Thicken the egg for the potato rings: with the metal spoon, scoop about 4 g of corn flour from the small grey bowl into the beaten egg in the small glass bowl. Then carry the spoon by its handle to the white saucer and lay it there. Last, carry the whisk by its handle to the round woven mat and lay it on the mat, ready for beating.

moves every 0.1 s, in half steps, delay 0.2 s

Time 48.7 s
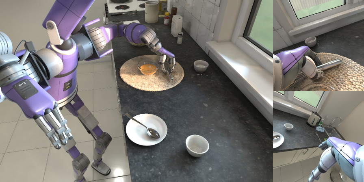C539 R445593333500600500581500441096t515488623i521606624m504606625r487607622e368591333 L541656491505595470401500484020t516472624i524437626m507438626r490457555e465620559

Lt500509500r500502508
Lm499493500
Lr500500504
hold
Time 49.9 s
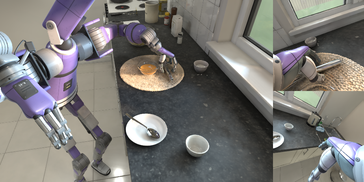C539 R445593333500600500581500441096t515488623i521606624m504606625r487607622e368591333 L541653491505595470401500484046t515484624i524423626m506423626r490459566e466619559

L516418496
L523416493
L532420489
L537428490
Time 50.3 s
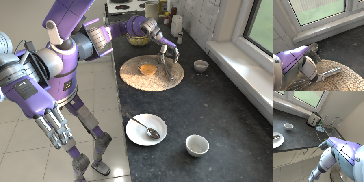C539 R445593333500600500581500441096t515488623i521606624m504606625r487607622e368591333 L543636491505595470401500484046t515484624i524423626m506423626r490459566e474616557

L531444492
L523458493
L511478496
hold
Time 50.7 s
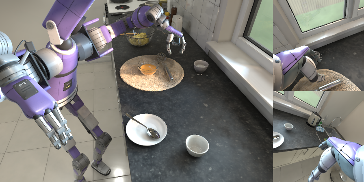C539 R445593333500600500581500441096t515488623i521606624m504606625r487607622e368591333 L550623489504595470401500484046t515484624i524423626m506423626r490459566e483610554

hold
hold
hold
hold
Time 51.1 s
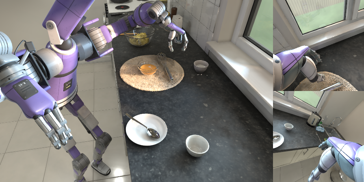C539 R445593333500600500581500441096t515488623i521606624m504606625r487607622e368591333 L551621488505595470401500484046t515484624i524423626m506423626r490459566e483609553

hold
hold
hold
hold
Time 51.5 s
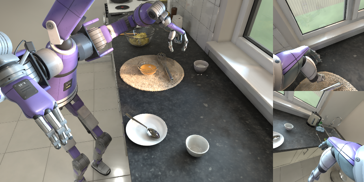C539 R445593333500600500581500441096t515488623i521606624m504606625r487607622e368591333 L551621488505595470401500484046t515484624i524423626m506423626r490459566e483609553

hold
hold
hold
hold
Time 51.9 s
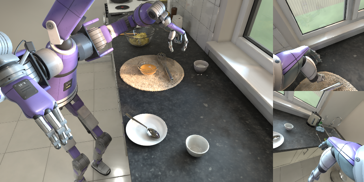C539 R445593333500600500581500441096t515488623i521606624m504606625r487607622e368591333 L551621488505595470401500484046t515484624i524423626m506423626r490459566e483609553

hold
hold
hold
